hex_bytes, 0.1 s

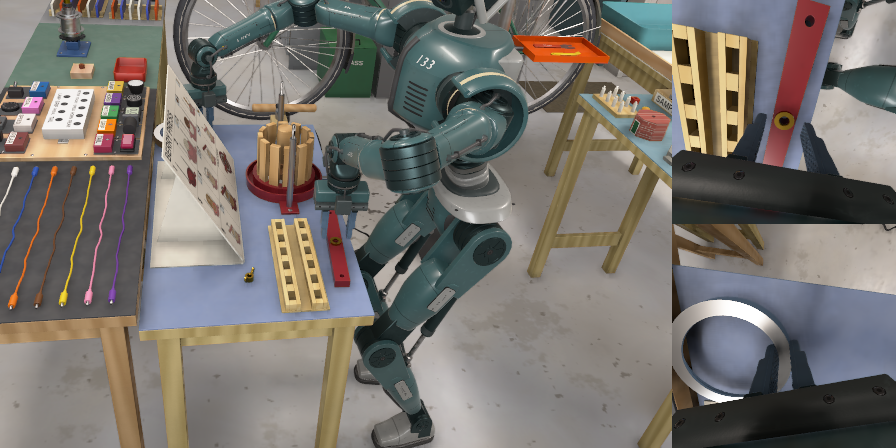R -281 836 1551, 0 100 0, 86 0 51, 15. L 79 825 1101, -1 100 0, 99 1 12, 44. Base. Camera 872, 6 59 81, 100 -9 0

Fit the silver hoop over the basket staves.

7FB8086EF800800800FFF8008008008008008009A0800800800
